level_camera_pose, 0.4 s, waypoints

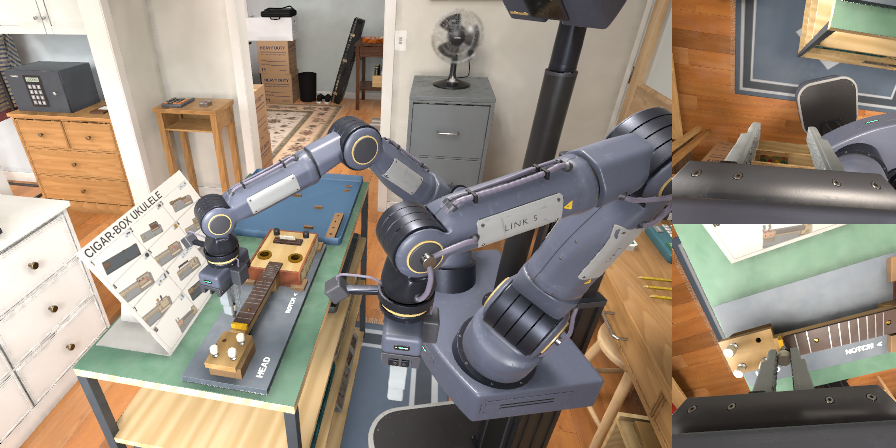R -234 628 721, 1 100 1, 38 -1 92, 16. L 78 493 422, -2 100 1, 16 -1 99, 58. Base. Camera 1606, -1 51 86, 100 2 0
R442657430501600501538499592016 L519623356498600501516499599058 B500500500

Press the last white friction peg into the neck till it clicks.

R438662421500600500537500593000
